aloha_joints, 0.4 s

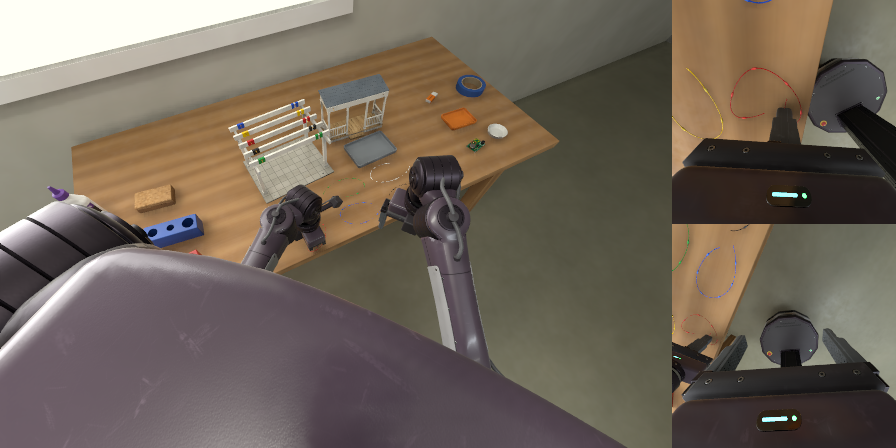R joints 13 -7 -32 97 3 -112 31, 443 10 965, 0 0 -100, 0 -100 0, 110. L joints -13 -1 8 102 -21 -89 -23, 381 242 812, 0 0 -100, -59 -81 0, 0. Torso joints 845. Camera 113 30 1537, 43 21 -88, 44 -90 0
[-0.225, -0.022, 0.132, 1.779, -0.368, -1.546, -0.396, 0.00, 0.228, -0.126, -0.566, 1.690, 0.049, -1.949, 0.533, 1.00, 0.845]

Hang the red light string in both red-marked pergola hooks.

[-0.224, -0.025, 0.138, 1.779, -0.388, -1.547, -0.424, 0.17, 0.228, -0.126, -0.566, 1.689, 0.049, -1.949, 0.533, 1.00, 0.845]
